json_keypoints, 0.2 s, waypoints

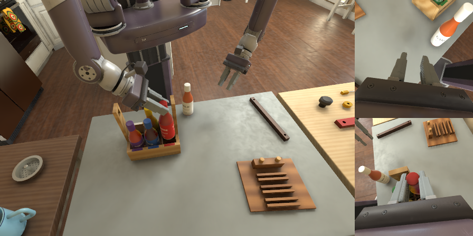R 392 -157 234, 34 63 -70, 88 -47 0, 25. L 333 156 136, 16 -65 -75, -97 -23 0, 32. Base. Camera 755 -290 614, -59 29 -75, 51 86 -7
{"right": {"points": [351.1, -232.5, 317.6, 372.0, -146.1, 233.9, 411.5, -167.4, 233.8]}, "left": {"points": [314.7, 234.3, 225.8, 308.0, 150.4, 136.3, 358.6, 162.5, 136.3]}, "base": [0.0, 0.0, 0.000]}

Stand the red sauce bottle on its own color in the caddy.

{"right": {"points": [351.1, -234.2, 304.7, 376.4, -150.1, 221.1, 407.0, -166.6, 221.0]}, "left": {"points": [314.8, 234.3, 225.7, 308.1, 150.4, 136.2, 358.7, 162.5, 136.2]}, "base": [0.0, 0.1, 0.000]}
